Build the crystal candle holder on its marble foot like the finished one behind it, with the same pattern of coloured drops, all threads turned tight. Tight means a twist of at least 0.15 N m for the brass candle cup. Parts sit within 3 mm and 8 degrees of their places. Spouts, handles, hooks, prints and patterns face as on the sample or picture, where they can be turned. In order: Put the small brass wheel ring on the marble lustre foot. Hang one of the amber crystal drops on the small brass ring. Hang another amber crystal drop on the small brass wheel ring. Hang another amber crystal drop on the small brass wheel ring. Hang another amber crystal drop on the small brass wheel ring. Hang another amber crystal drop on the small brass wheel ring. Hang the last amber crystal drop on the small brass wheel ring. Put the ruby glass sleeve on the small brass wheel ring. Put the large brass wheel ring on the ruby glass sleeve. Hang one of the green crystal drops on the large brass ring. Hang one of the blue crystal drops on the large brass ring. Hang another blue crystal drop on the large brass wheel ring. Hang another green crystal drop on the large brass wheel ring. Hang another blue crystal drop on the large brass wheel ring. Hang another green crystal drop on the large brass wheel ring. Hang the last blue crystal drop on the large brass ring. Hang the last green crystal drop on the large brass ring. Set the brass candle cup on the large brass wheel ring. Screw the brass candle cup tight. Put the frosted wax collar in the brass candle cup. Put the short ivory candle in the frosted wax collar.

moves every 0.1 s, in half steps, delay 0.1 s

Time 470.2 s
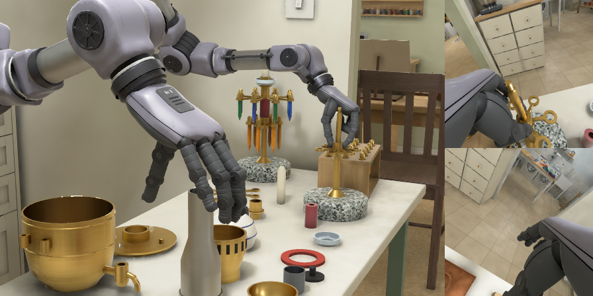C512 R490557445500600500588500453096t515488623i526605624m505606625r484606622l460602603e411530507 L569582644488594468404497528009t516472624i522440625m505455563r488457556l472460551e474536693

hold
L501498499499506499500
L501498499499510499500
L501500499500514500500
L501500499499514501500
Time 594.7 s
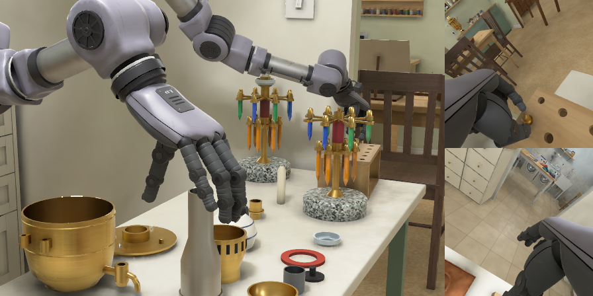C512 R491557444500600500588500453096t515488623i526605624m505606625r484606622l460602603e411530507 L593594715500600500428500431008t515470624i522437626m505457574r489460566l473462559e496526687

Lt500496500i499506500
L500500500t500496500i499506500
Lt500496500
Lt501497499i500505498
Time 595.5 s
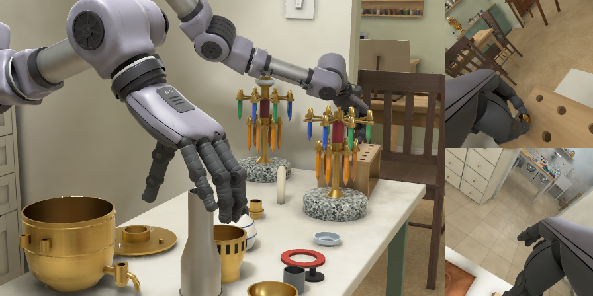C512 R491557444500600500588500453096t515488623i526605624m505606625r484606622l460602603e411530507 L593595715500600500428500431000t514465624i521445625m505457572r489460564l473462557e496526686

L501436501t504486496m500500497r500500497l500500498
L501416499m500500497l500500498
L504416490m500500497r500500497l500500498
L506426476
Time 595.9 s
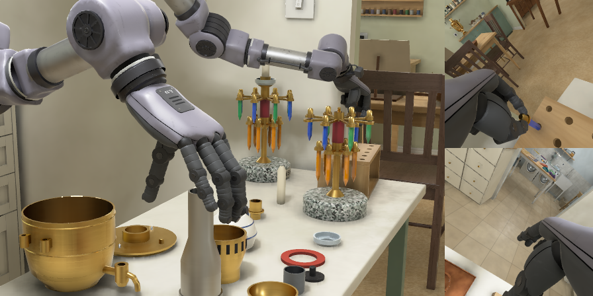C512 R491557445500600500588500453096t515488623i526605624m505606625r484606622l460602603e411530507 L593580715500600500428501431000t513465624i521445625m505457568r489460561l473462555e493525693

L514438447m500500497r500499497l500499498
L521448421
L526456404
L527464400t505488497i499511496m500499498r500499498l500499498
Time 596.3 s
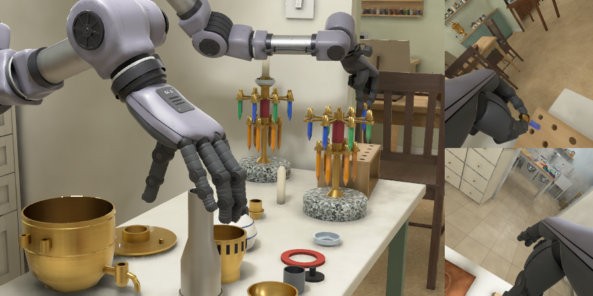C512 R490557444500600500588500453096t515488623i526605624m505606625r484606622l460602603e411530507 L596568702500600500428500431000t513465624i521445625m505457565r488459557l473461553e495524692

L529468398t504493498i499507498
L530468394t504494498i499506498r500499500l500499499
L527470397m500500501l500499501
L524470397l500500501
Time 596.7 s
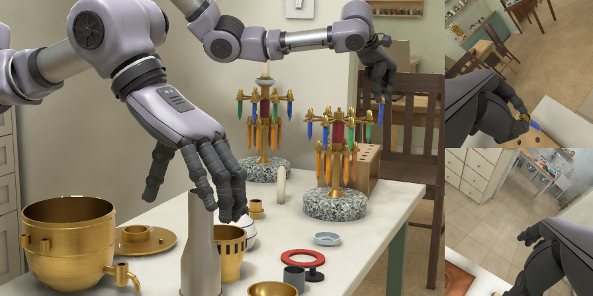C512 R491557444500600500588500453096t515488623i526605624m505606625r484606622l460602603e411530507 L602560680500600500428500431001t515466624i521444626m505456563r488458556l472460551e502525674

L522468397r500500501l500500501
L516468400
L499470404
L482472407
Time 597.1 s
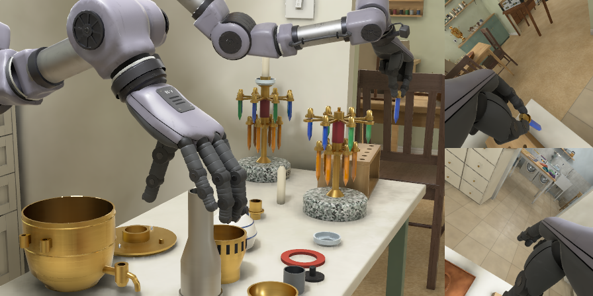C512 R491557444500600500588500453096t515488623i526605624m505606625r484606622l460602603e411530507 L606554658500600500428500431001t515466624i521444626m505456564r488458557l472460552e508522656

L460474417
L445476427i499508497
L430480438t502492498
L423484448t502491497i499510496m500500499r500500499
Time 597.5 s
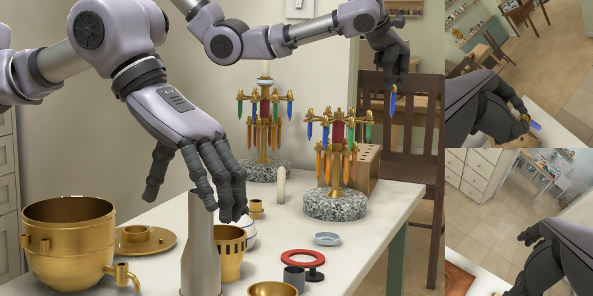C512 R491557444500600500588500453096t515488623i526605624m505606625r484606622l460602603e411530507 L596548641500600500428500431001t515466624i521444626m505456564r488458557l472460552e504525644

L433488463t503489497i499511496l500500499
L455492478t503488496i499512495m500499499
L477494490t503486496i499514495
Li499514494r500499499l500499499
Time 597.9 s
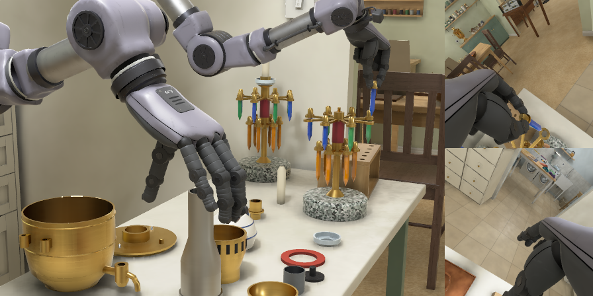C512 R491557444500600500588500453096t515488623i526605624m505606625r484606622l460602603e411530507 L584545634501600500428500431001t515465624i521444626m505455563r488458557l472460551e495531639

Lm500500499
L500500500t504486496
L500502500t504493498i499507497
L501512501t504494499i499506498m500500501r500501501l500501501
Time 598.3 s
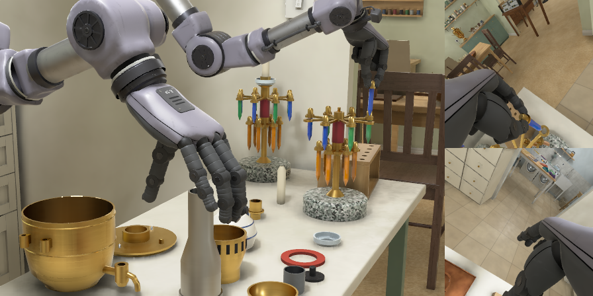C512 R491557444500600500588500453096t515488623i526605624m505606625r484606622l460602603e411530507 L583545634500600500428500431000t514465624i521445626m505455563r488457556l472459551e495531639

L503522503
L501528501m500501502
L499530499r500500501l500500501
L499538499
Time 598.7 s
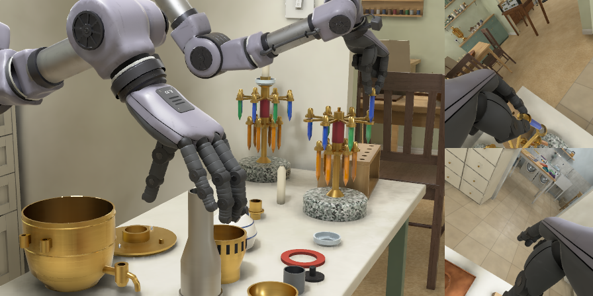C512 R490557444500600500588500453096t515488623i526605624m505606625r484606622l460602603e411530507 L584550634500600500428500431001t516466625i521444626m505456564r488458557l472460552e494532639

L497546500
L497550500
L497546497
L500538497
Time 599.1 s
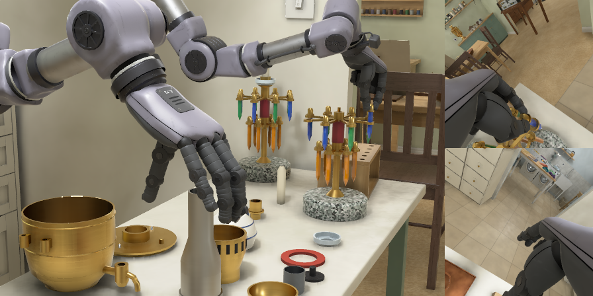C512 R490557444500600500588500453096t515488623i526605624m505606625r484606622l460602603e411530507 L583560634500600500428500431001t516466625i521444626m505456564r488457557l472460552e491534640

L500524500
L500512500t501493498m500500501
hold
hold
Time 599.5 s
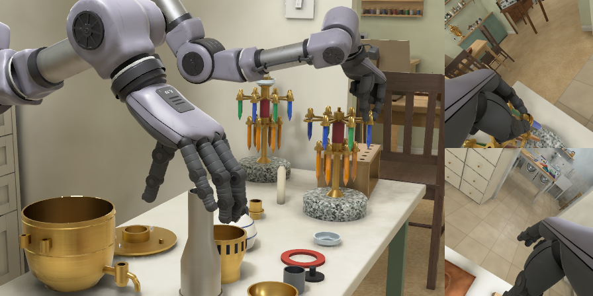C512 R490557444500600500588500453096t515488623i526605624m505606625r484606622l460602603e411530507 L583564634500600500428500431001t515466625i521444626m505456565r488457557l472460552e489535640

hold
Lt501495498i499505498
Lt501498499i500502499
Lt500501500i500499500
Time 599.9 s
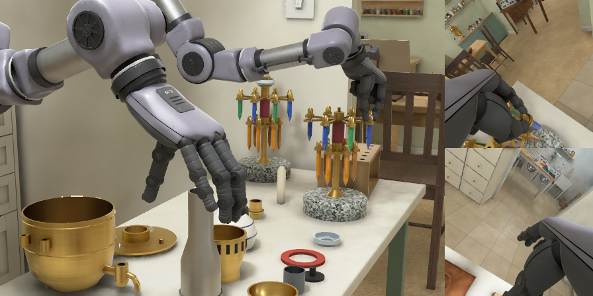C512 R491557444500600500588500453096t515488623i526605624m505606625r484606622l460602603e411530507 L583564633500600500428500431001t515466624i521443626m505456565r488457557l472460552e489535640

hold
Lt500501500i500499500
Lt500501500i500499500
Lt500503500i500497500
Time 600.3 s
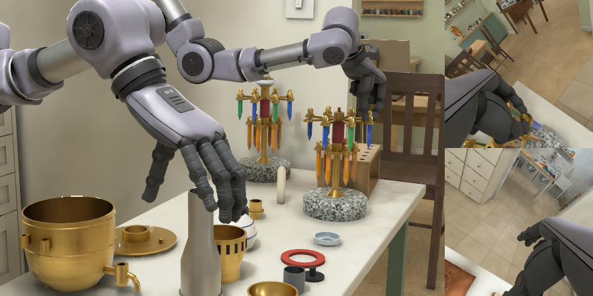C512 R491557444500600500588500453096t515488623i526605624m505606625r484606622l460602603e411530507 L583564633500600500428500431004t515467624i521442626m505456565r488457557l472460552e489535640

Lt500504500i500496500
Lt500502500m500500503r500501503l500501503
Lt501500500m500500506r500501505l500501504
L500496500i500499500m500500506r500501505l500501505
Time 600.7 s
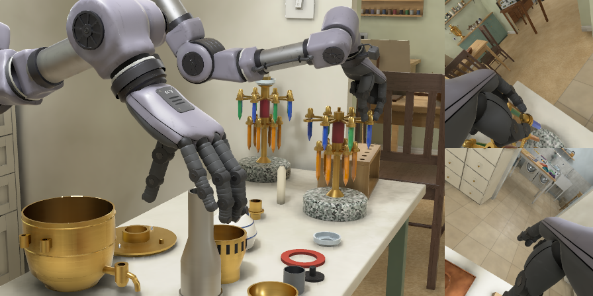C512 R491557444500600500588500453096t515488623i526605624m505606625r484606622l460602603e411530507 L583564633500600500428500431008t515471624i522438626m505456567r488458559l473461554e489535640

L500484500500502500500t500502500i500496500m500500505r500501505l500501504
L499470504500506500500m500500503r500501504l500501503
L498460523500518500500r500501503
L495460544500530500500m500500501
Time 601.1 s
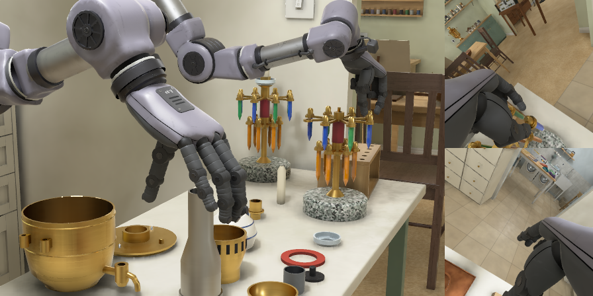C512 R491557444500600500588500453096t515488623i526605624m505606625r484606622l460602603e411530507 L583560634500600500425500434011t515472624i522434626m505456573r489460565l473462559e490535641

L493470570500540500500
L491480590500546500500
L490490599500548500500
L488500601500548500500
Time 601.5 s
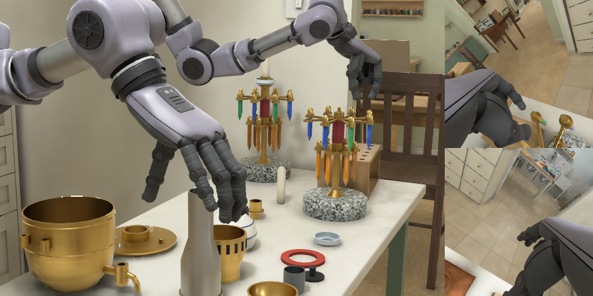C512 R491557444500600500588500453096t515488623i526605624m505606625r484606622l460602603e411530507 L582554650500600500409500459012t515472624i522434626m505456574r489460566l473462559e488538660

L489514588500546500500
L491524574500542500500
L492540561499538501500
L494556554499538501500
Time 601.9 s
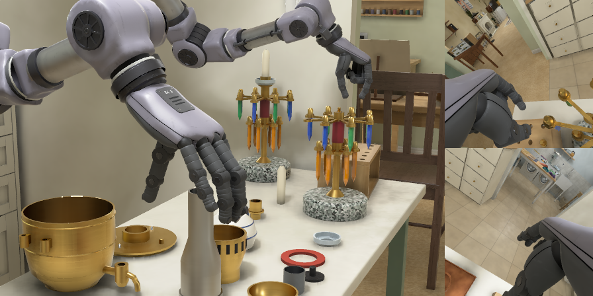C512 R490557444500600500588500453096t515488623i526605624m505606625r484606622l460602603e411530507 L580557668500600501400500491012t515472624i522434626m505456574r489460566l473462559e483531694

L496574540497542500500
L500586527499544499500
L501592514499544499500
L500592506499544499500
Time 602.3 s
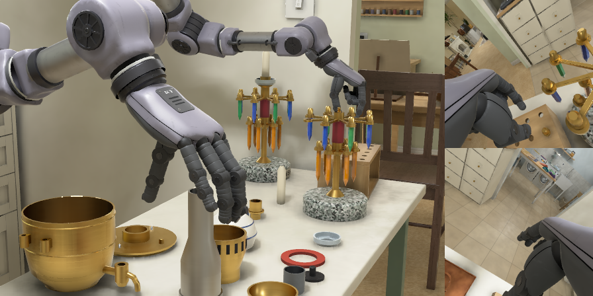C512 R490557444500600500588500453096t515488623i526605624m505606625r484606622l460602603e411530507 L579573675500600501403500523012t515472624i522434626m505456574r489460566l473462559e478524708

L501572501500536500500
L500548500500524500500
L500524500
hold
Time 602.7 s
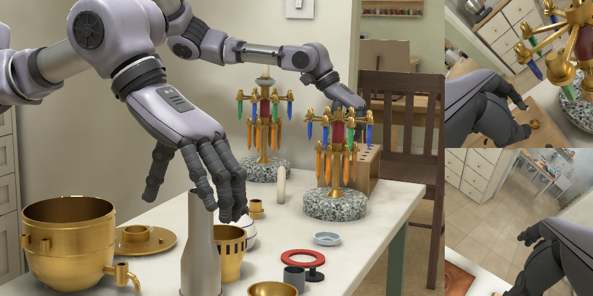C512 R491557444500600500588500453096t515488623i526605624m505606625r484606622l460602603e411530507 L579587675500600500410500544012t515472624i522434626m505456574r489460566l473462559e479527704

L500500500500500500500
hold
L500502500
L500518500
L500536500t500498500i500503500
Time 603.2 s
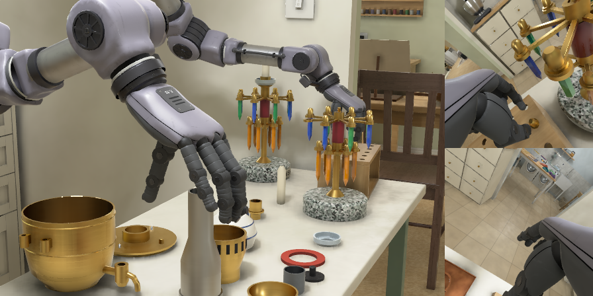C512 R491557445500600500588500453096t515488623i526605624m505606625r484606622l460602603e411530507 L579588676500600500410500544012t515472624i522434626m505456574r489460566l473462559e479527703

L500538500t500495500i499507500
L500530500t500495500
L501518501t500495500i499507499
Lt500496500i499507499
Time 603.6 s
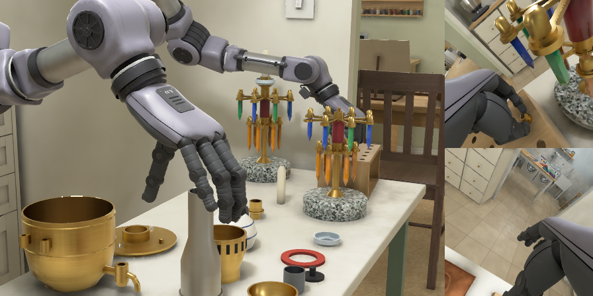C512 R491557444500600500588500453096t515488623i526605624m505606625r484606622l460602603e411530507 L579595676500600500410500544005t515468624i522440626m505456574r489460566l473462559e479530699

Lt500496500i499506500
Lt501498499i500503499
L499498499t501492497i499507496m500500499r500500499l500500499
L499484499t502487495i499512494m500500497r500500497l500500497
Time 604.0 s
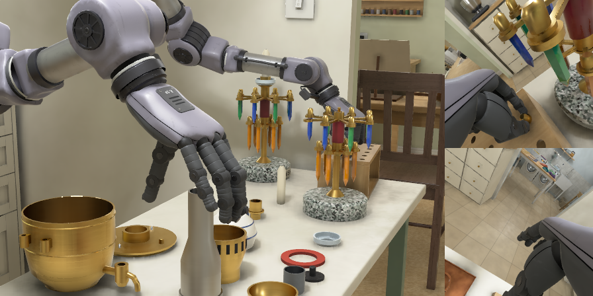C512 R491557444500600500588500453096t515488623i526605624m505606625r484606622l460602603e411530507 L579595676500600500410500544002t515467625i521444626m505456574r489460566l473462559e480530699

L500462500t502486495i499513494
L501434501m500500497r500500497
L501412501m500500497r500500497l500500498
L501398501t503488496m500500497l500500498
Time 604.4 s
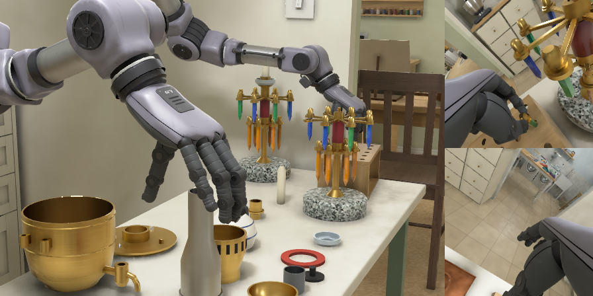C512 R490557444500600500588500453096t515488623i526605624m505606625r484606622l460602603e411530507 L579585675500600500410500544000t514465623i521444625m505456570r489460562l473462556e479527703

L500392500m500500497r500500497l500500498
L499390499m500500497r500499497l500499498
L498392496
L497396486m500500497r500499498l500499498
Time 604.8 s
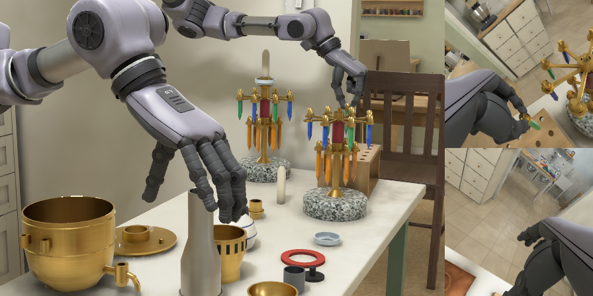C512 R491557444500600500588500453096t515488623i526605624m505606625r484606622l460602603e411530507 L579562675500600500410500544000t514465623i521444625m505456566r488459559l473462553e481514716

L493404475
L484426458m500499498r500499498l500499498
L477450443
L467474423
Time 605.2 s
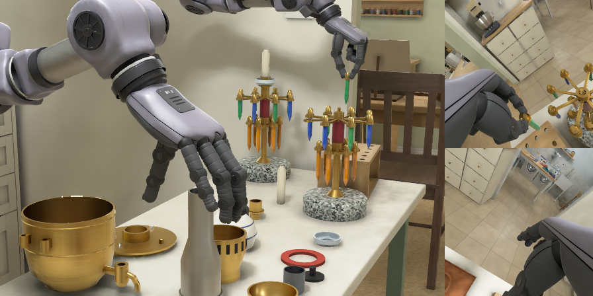C512 R491557445500600500588500453096t515488623i526605624m505606625r484606622l460602603e411530507 L577544669500600500410500544000t514465623i521444625m505456564r488458557l472461551e485499724

L458490412
L443500414
L429502421
L422504431
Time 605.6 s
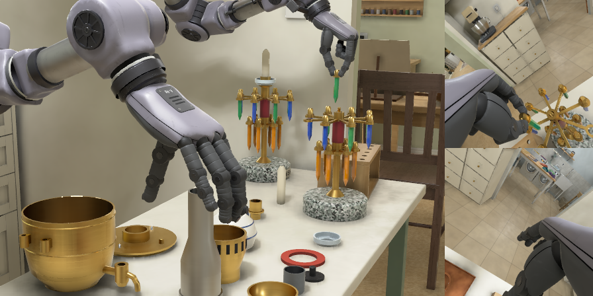C512 R491557444500600500588500453096t515488623i526605624m505606625r484606622l460602603e411530507 L566542651500600500410500544000t514465623i521444625m505455563r488458556l472460551e484516713

L423508439
L440516458
L464522477
L484516491
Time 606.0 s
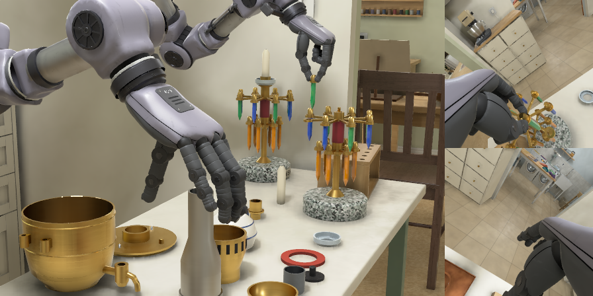C512 R490557444500600500588500453096t515488623i526605624m505606625r484606622l460602603e411530507 L552544640500600500410500544000t514465623i521444625m505455563r488458556l472460551e475532699

hold
hold
hold
Lt504488496i499513495m500500499r500499500
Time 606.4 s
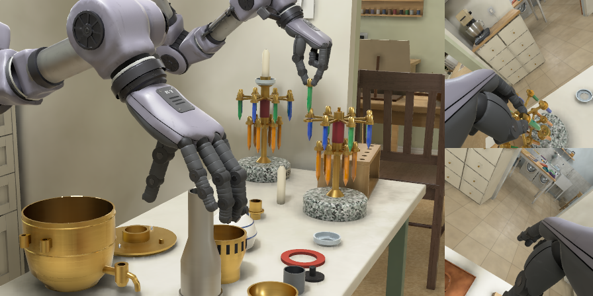C512 R491557444500600500588500453096t515488623i526605624m505606625r484606622l460602603e411530507 L550545640500600500410500544000t514465623i521444625m505455563r488458556l472460551e472535695

L500506500
L501518499
L500526497
L499528499
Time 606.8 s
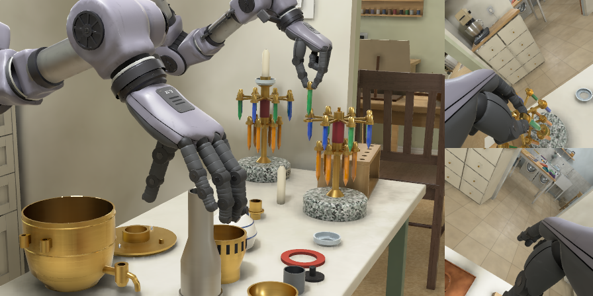C512 R491557444500600500588500453096t515488623i526605624m505606625r484606622l460602603e411530507 L551548639500600500410500544000t514465624i521444625m505455563r488457556l472460551e471536695

L499532501
L499542501
L499548501
L499548501
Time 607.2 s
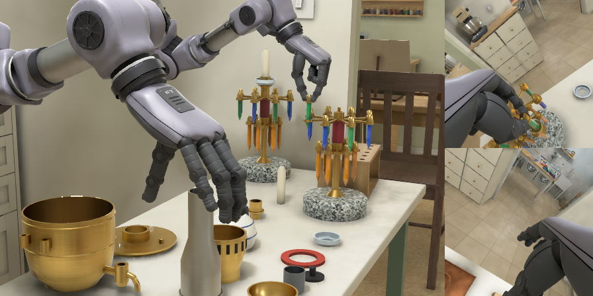C512 R490557444500600500588500453096t515488623i526605624m505606625r484606622l460602603e411530507 L550556639500600500410500544000t514465624i521444625m505455563r488457556l472460551e467538692

L499544501
L499532501
L500516500
L500506500
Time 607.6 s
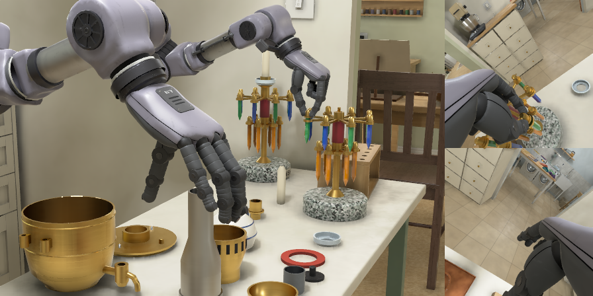C512 R490557444500600500588500453096t515488623i526605624m505606625r484606622l460602603e411530507 L550564640500600500410500544000t514465624i521444625m505455563r488457556l472460551e462540690

L500502500
hold
hold
Lt502494498i499507497
Lt500499500i500501500
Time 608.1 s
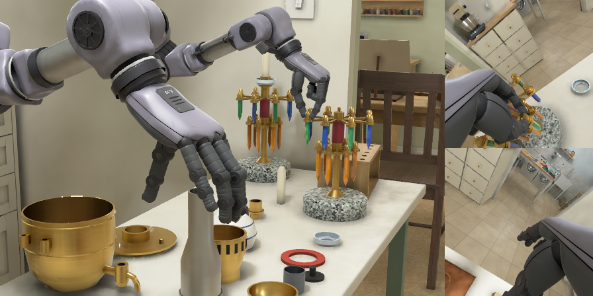C512 R491557444500600500588500453096t515488623i526605624m505606625r484606622l460602603e411530507 L550564640500600500410500544000t514465624i521444625m505455563r488457556l472460551e462541690

Lt500501500i500499500
Li500499500
Lt500501500i500499500
Li500499500
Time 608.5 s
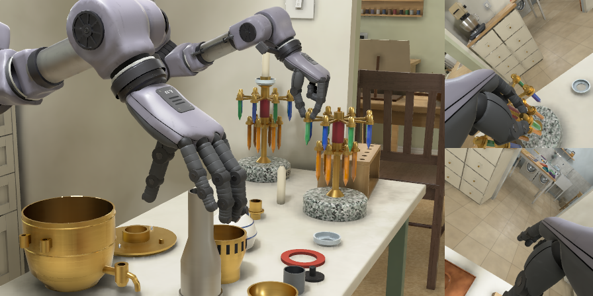C512 R491557444500600500588500453096t515488623i526605624m505606625r484606622l460602603e411530507 L550564640500600500410500544003t514467624i521442625m505455563r488457556l472460551e462541690

Lt500502500i500498500
hold
Li500498500m500501502r500501502l500501502
Lt501500500i500498500m500501506r500501505l500501504
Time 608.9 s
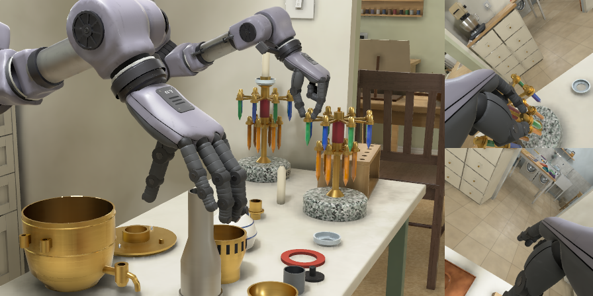C512 R491557444500600500588500453096t515488623i526605624m505606625r484606622l460602603e411530507 L550564640500600500410500544006t514468624i522440626m505455563r488457556l472460551e462541690

L500494500t501503500i501496500m500500507r500501505l500501504
L500482500t501504500i501495500m500500506r500501505l500501505
L500472500m500500506r500501505l500501504
L500470500r500501504l500501504
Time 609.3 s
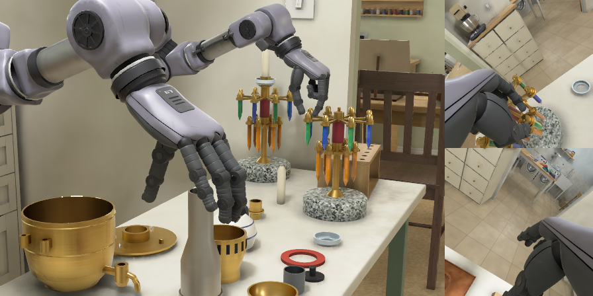C512 R490557444500600500588500453096t515488623i526605624m505606625r484606622l460602603e411530507 L550562640500600500410500544010t515471624i522436625m505456570r488459562l473462556e462540691

L500476500r500501503
Lm500500501
hold
hold
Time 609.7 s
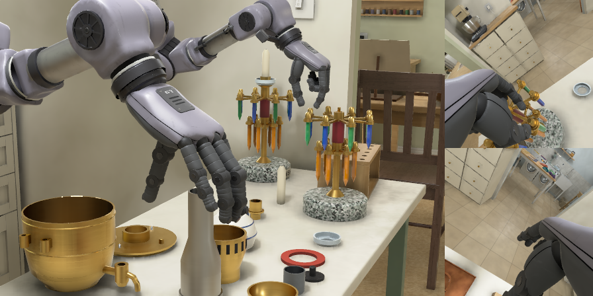C512 R491557444500600500588500453096t515488623i526605624m505606625r484606622l460602603e411530507 L550558640500600500410500544012t515472624i522434625m505456574r489460566l473463559e465539692

Lt500501501i500498501m500500501
Lt500510502i501488502m500499512
Lt500523502i502474502m500490532
Lt500530500i503470499m500461547
Lt500529498i503473497m500441538
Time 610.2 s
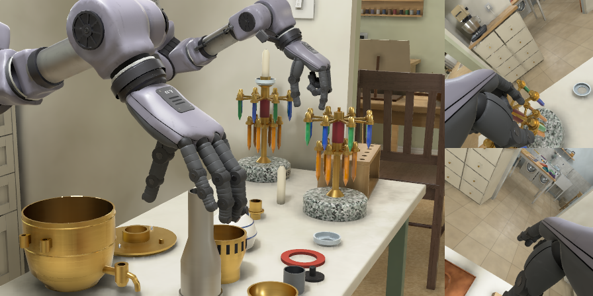C512 R491557444500600500588500453096t515488623i526605624m505606625r484606622l460602603e411530507 L550558640500600500410500544038t515487626i524416628m505453597r489460566l473463559e465539692

Lt500520497i502484497m500455519
Lm500471502
Lm500489499
hold
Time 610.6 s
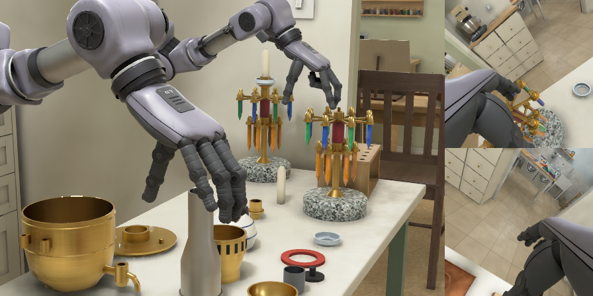C512 R491557444500600500588500453096t515488623i526605624m505606625r484606622l460602603e411530507 L550558640500600500410500544096t515512623i526396625m505398626r489460566l473463559e465539692

hold
R500492500e500492500 L500490500e500492500
R500476500e500476500 L500476500e500476500
R500458500e500460500 L501458499e501462499
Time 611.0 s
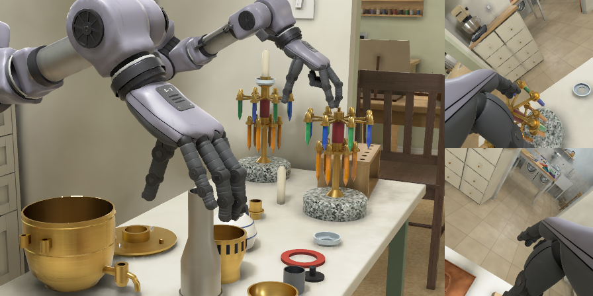C512 R490556445500600500588500453096t515488623i526605624m505606625r484606622l460602603e411529507 L550556640500600500410500544096t515512623i526396625m505394625r489460566l473463559e465538692

R500448500e501454499 L500450500e503456500
R500448500e500456497 L500448500e503454503
R500454500e501456499 L500454500e501456501
R500464500e500458503 L500466500e496460496
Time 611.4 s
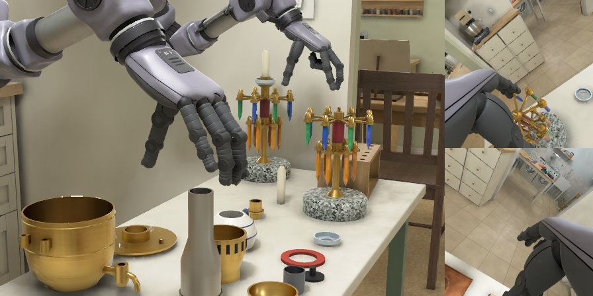C512 R490545445500600500588500453096t515488623i526605624m505606625r484606622l460602603e411520507 L550546640500600500410500544096t515512623i526396625m505394625r489460566l473463559e465529692

R500482500e500472503 L500484500e493474496
hold
hold
hold
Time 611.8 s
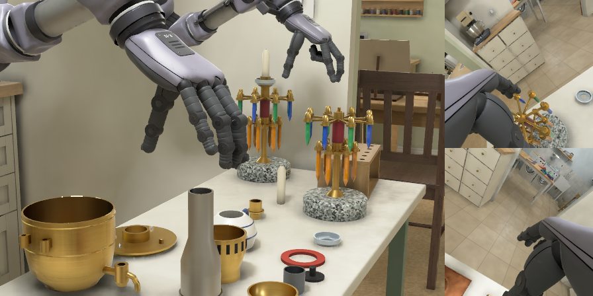C512 R490542445500600500588500453096t515488623i526605624m505606625r484606622l460602603e411514507 L550543640500600500410500544096t515512623i526396625m505394625r489460566l473463559e465524692

hold
hold
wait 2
L487512496t500493501i500502500m500503500
L473526491t500489501i499505500m500506500
